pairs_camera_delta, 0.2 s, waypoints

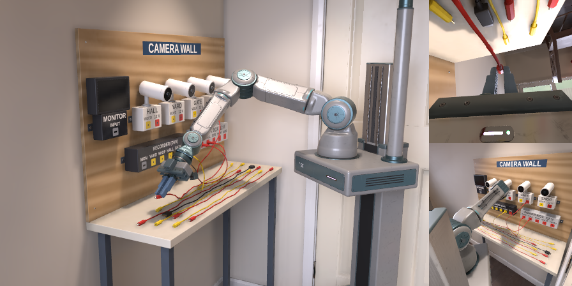R -176 165 1508, -43 73 -53, 81 4 -59, 11. Base. Camera 542, 0 -98 -19

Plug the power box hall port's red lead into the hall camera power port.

position x=+21 y=-42 z=-15 rotation rx=-4.5 ry=+7.7 rz=+0.0 grip=-11 | base forward=+0 left=+0 turn_left=+0.0
